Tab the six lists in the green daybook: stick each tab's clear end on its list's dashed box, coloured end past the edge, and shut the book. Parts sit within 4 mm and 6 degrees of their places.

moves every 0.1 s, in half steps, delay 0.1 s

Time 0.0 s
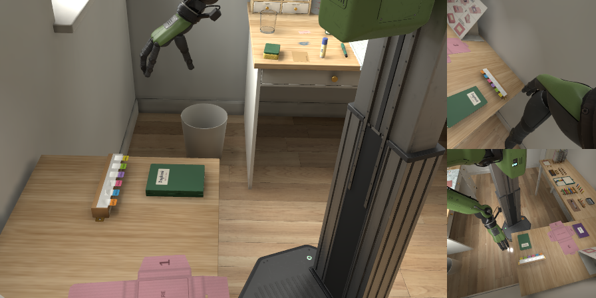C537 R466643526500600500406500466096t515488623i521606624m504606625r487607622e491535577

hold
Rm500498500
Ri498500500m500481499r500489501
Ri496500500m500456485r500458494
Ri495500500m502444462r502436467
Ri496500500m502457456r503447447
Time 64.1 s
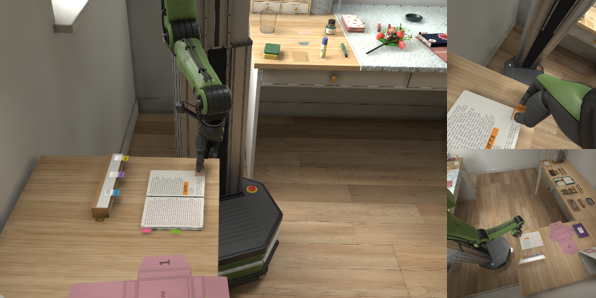C537 R487701497482589459511543589006t515532624i515563625m506544574r490540566e473634559

hold
hold
hold
R499502503504496500500
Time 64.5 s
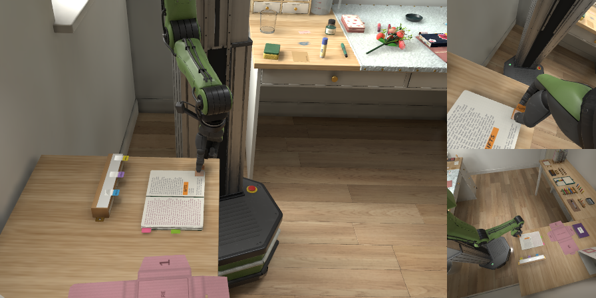C537 R487701497482589459511543589006t515532624i515563625m506544574r490540566e473634559

R499504503510492501500
R498508501511492503500
R499510498511496503500
R500510500516498505500
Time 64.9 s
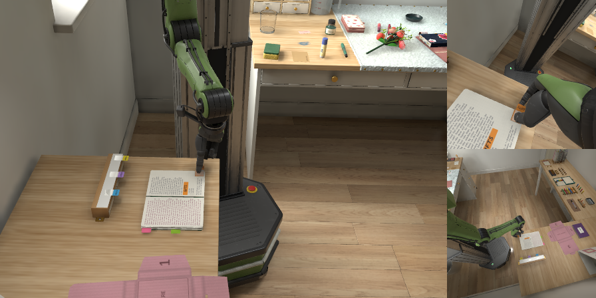C537 R487703498483591464507538592006t515532624i515563625m506544574r490540566e474633557

R503508496519500505500
R502506499514500504500t500501500
Rm500500499r500500499
R500508500503500501500
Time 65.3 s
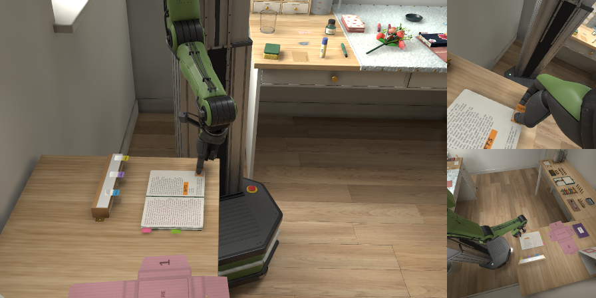C537 R487703498480594472505530595007t515532624i515563625m506544574r490540566e476632550

hold
Rr500500499
R500508500503500501500t500501500
R501508502508500502500t500499500i500501500
R501508502514498504500t500497500i500502500m500500501r500500501
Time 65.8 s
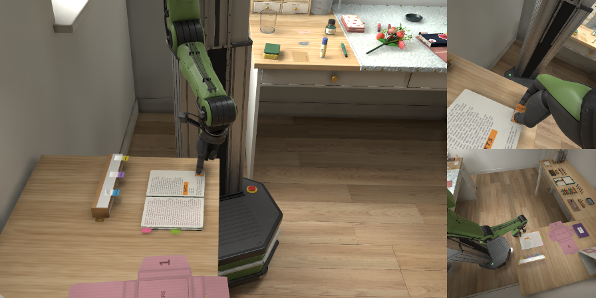C537 R487703498480594472505529595006t515532624i515563625m506544573r490540565e476632550

R500508504514498504500t500496500
R500508504511498503500i500502500
Rt500497501r500500501
hold
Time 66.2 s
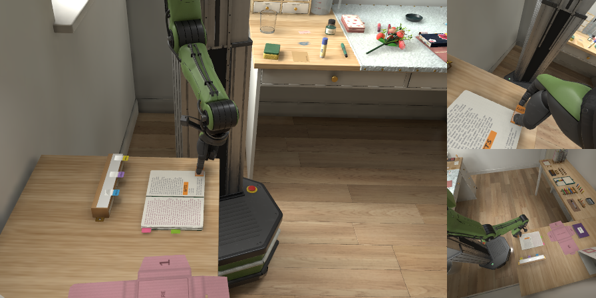C537 R487703498478595479504523597010t515529624i515565625m506544574r490540566e477631547

hold
R501508502
R499498503
R498488505500502500500
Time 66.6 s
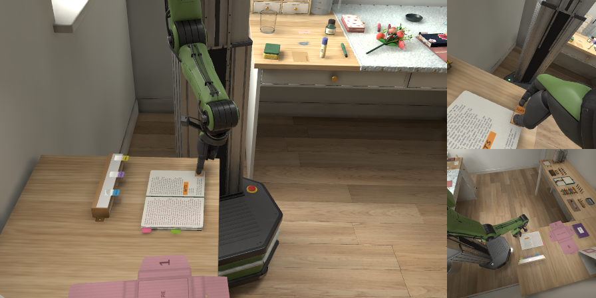C537 R487703498478595479503522597012t515528624i515565625m506544574r490540566e478630547

R490482506489510501500t499499500
R481480506477518504500t500501500
R470488508464524502500
R463496507454528500500
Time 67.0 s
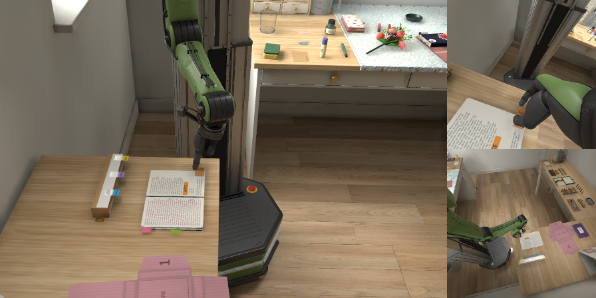C537 R484699499475592472511532594012t515527625i515565625m506544574r490540566e475632552

R457502506451530498500
R459502505450528496500
R461502504453526494500
R467502502459520493500
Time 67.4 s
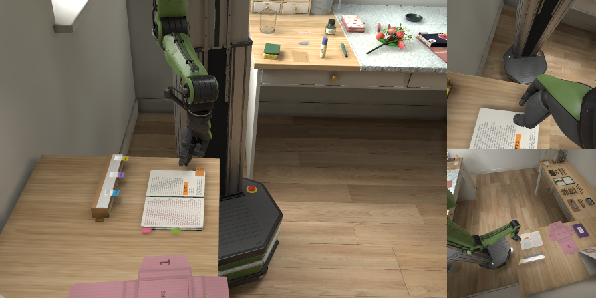C537 R476699499468579448530561574012t515528625i515565625m506544574r490540566e465635569

R476502502471514493500
R487500501484508495500
R493500499492504498500
hold
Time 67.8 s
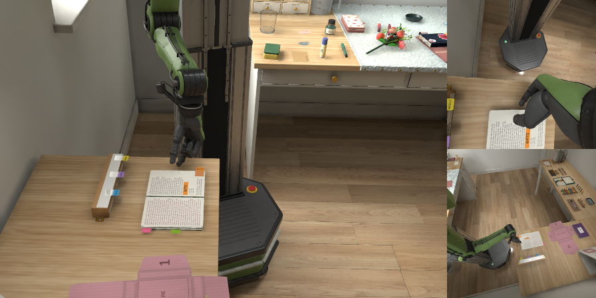C537 R471699499465570437539572558012t515528625i515565625m506544574r490540566e458634578

hold
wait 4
R499508494
R500516488
R500512484498500501500
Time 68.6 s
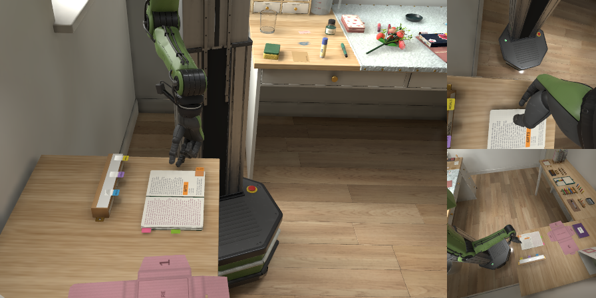C537 R471699499465569437539572558012t515528625i515565625m506544574r490540566e457634579

R502504483
hold
R502498495
R501494497
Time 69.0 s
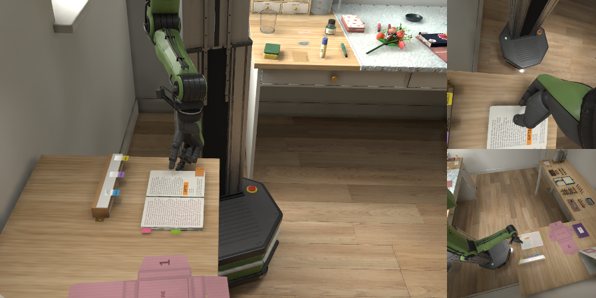C537 R471701496465569436538572557012t515528625i515565625m506544574r490540566e458634576

R501490497
R499484498
R499478498
R500472496i499500501
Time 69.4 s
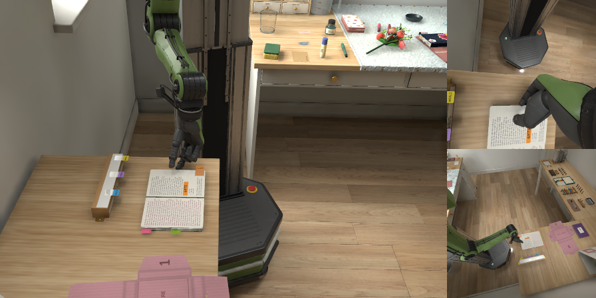C537 R471699496465569436538573557012t515528625i515566625m506544574r490540566e458634576

R501468493498500501500
R500462488
R500456484498500501500
R499454478499498503500i500499499
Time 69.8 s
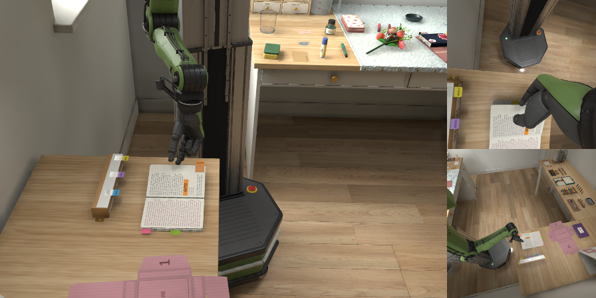C537 R471692494465568436538573557012t515528625i515566626m506544574r490540566e457634575

R499452470497496504500
R499452462495490503500
R500454454491484505500
R500460443490480506500
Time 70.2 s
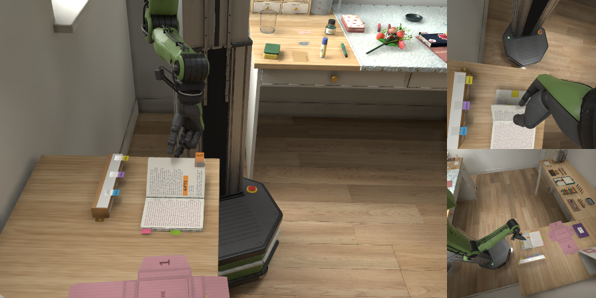C537 R471682489465566433534575556012t515528625i515565625m506544574r490540566e457634571

R500468431490478506500i500501500
R500482422491476508500
R500494418491476509500
R499508420493476508500
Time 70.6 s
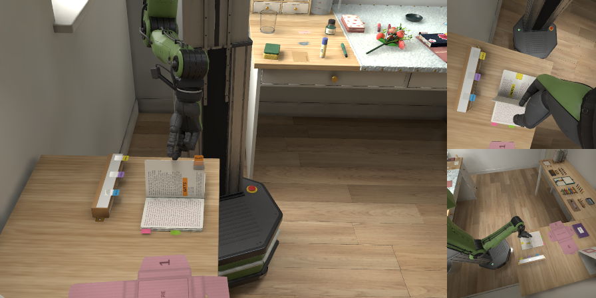C537 R472676475474559424522580555012t515528625i515565625m506544574r490540566e457633562

R499518429495480507500
R500516459496488505500
R501506486
hold
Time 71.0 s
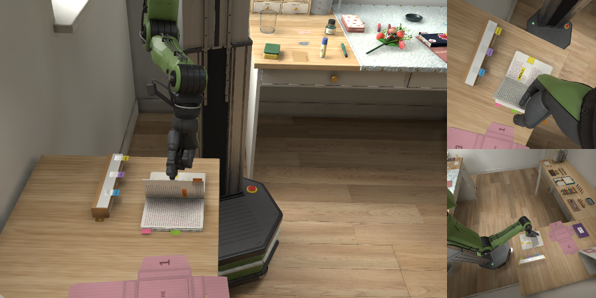C537 R472678461481555419511583554012t515528625i515566625m506544574r490540566e458632553

hold
hold
R500500500
R497502504502504499500
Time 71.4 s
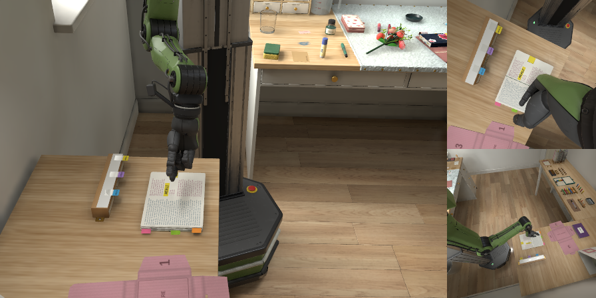C537 R472678461482555418511584554012t515528625i515566625m506544574r490540566e458632553

R486510524504526495500
R473520545509550491500
R463524557510564490500
R462526558509568492500
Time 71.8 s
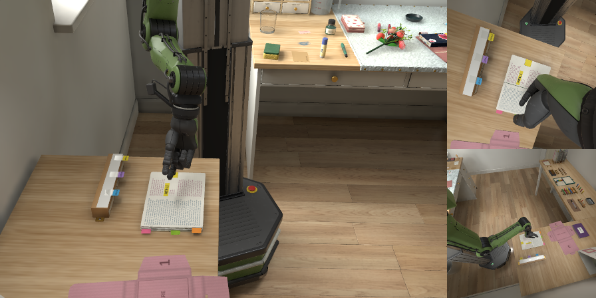C537 R469680465470558424523581553012t515528625i515566625m506544574r490540566e457632554

R462526558509568495500
R462526556508568498500
R462528556506570499500
R462528556504570503500
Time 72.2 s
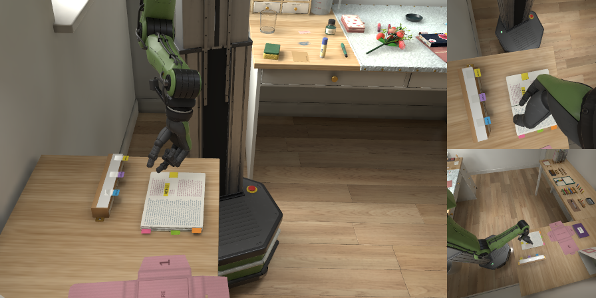C537 R460686478441564450549577541012t515528625i515566625m506544574r490540566e455632557

R461528556503570505500
R459528557501568506500
R458530556499568510500
R459530553497566511500
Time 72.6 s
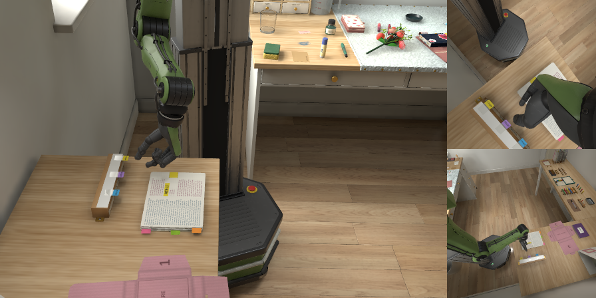C537 R451691491423562485560578515012t515528625i515566625m506544574r490540566e451632558

R459526541497552511500
R461522529499534510500
R469518515499516507500
R477512504
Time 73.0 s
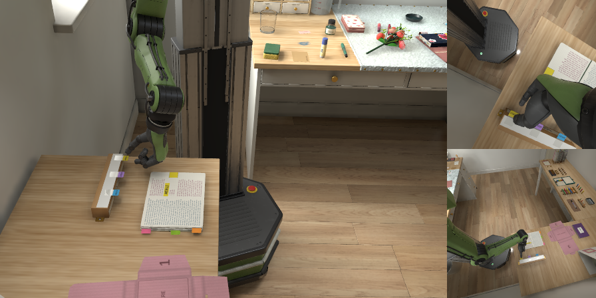C537 R442697501418556514555583492012t515528625i515566625m506544574r490540566e447631559

R484506500499500503500
R491502500
R496502500
hold
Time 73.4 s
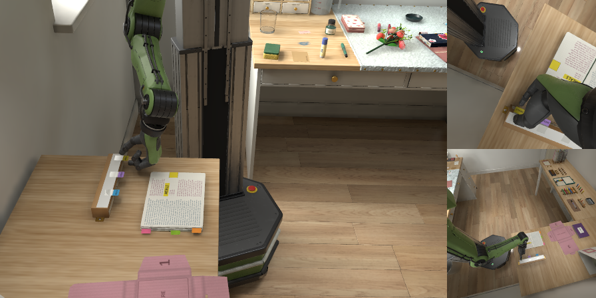C537 R438698502417554516553584490012t515528625i515566625m506544574r490540566e446631559

hold
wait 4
Rt500506499i500496500
hold
Rt500506500i500496500
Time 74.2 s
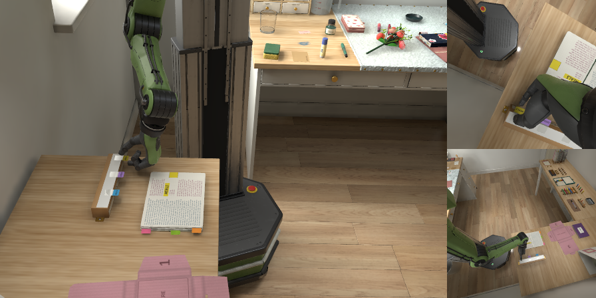C537 R438699502417554515553584490011t515529625i515565625m506544574r490540566e446631559

Ri501496500
Rt500503500i501496500
Rt500504500i501496500
Rt500505500i500496500
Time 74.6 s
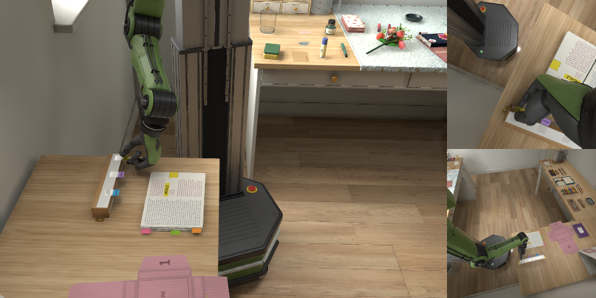C537 R438699502417554515553584490002t515534625i516560625m506544574r490540566e446631559

Ri500496500
Rt500504500i500496500
Rt500505500i501495500
R504492500t499500500i501495500
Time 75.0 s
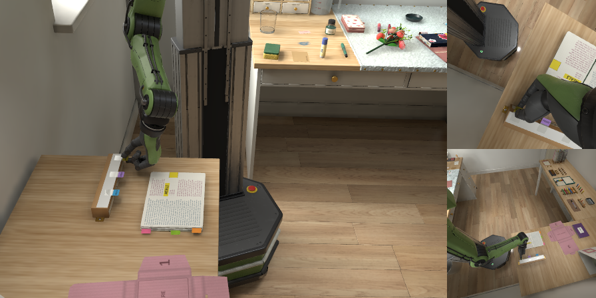C537 R438699502417554515553584490000t515539625i516555626m506544574r490540566e446631559

R510478501t500504498i500497498r500500499
R516466500499496498500t501509496i501493496m500500497r500500497
R523462501501490497500t501511496
R531470501503474494500t501509497i501494498m500500497r500500497
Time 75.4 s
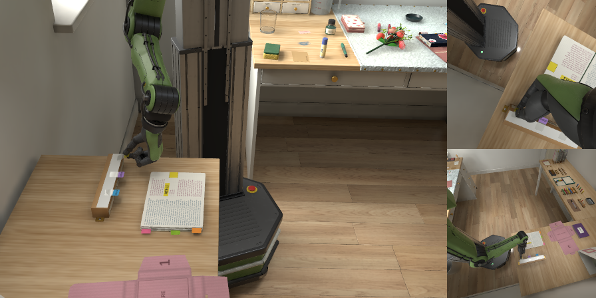C537 R440695502417554514553584490000t515541624i517552625m506544574r490540565e446631560

R537486500506454490500t501507498m500500497r500500497
R539496501507440487500m500500497
R541502500507434487500m500500497r500500497
R541504500505434488500
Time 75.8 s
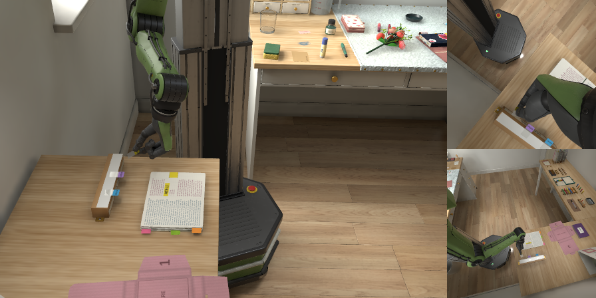C537 R447691501420560493559580509000t515542624i517553625m506544569r490540561e448632565

R540504498501434490500m500500497r500501497
R538504499500432491500
R538504499499432494500
R538504499497432495500m500500497r500501498
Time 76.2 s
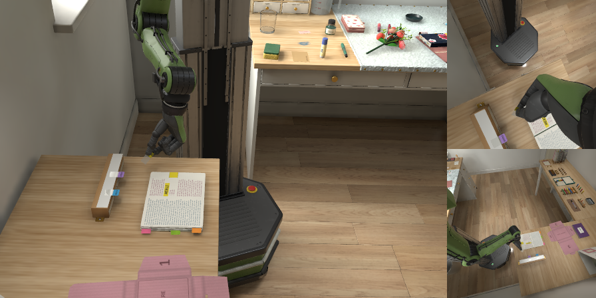C537 R456692499437566459554575538000t515542624i517553625m506544566r490541558e450633572

R538506499496432497500
R539508496495432498500
R538510495493434499500m500501499r500501499
R531516494494446501500
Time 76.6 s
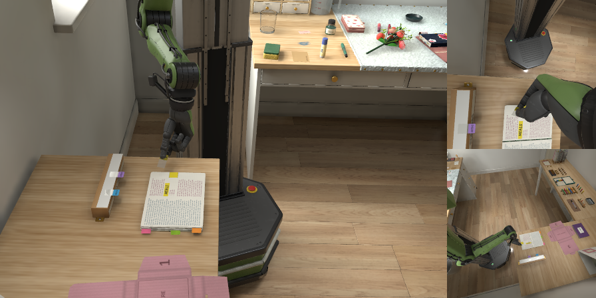C537 R465693498465566434532575557000t515542624i517553625m506544564r490542556e452633580

R518524495496470500500
R507524496497488499500
R503518496
R502510499500498500500
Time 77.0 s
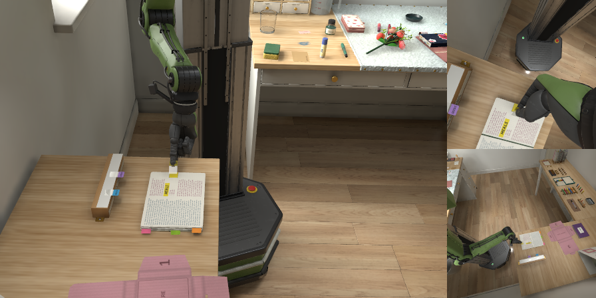C537 R470697497483563424517578561000t515542624i517553625m506545563r490543556e453633582

R502504499
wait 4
R500500500
hold
hold
Rt501504499i500497499
Rt500499500i500499500
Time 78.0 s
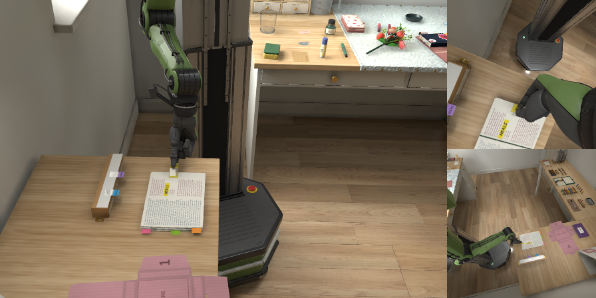C537 R470699496483563424516578561000t515542624i517553625m506545563r490543556e454633582

Rt500498500i500502500
Rt500497500i500503500
Rt500497500i499504500
Rt500494500i499507500m500500502r500499502
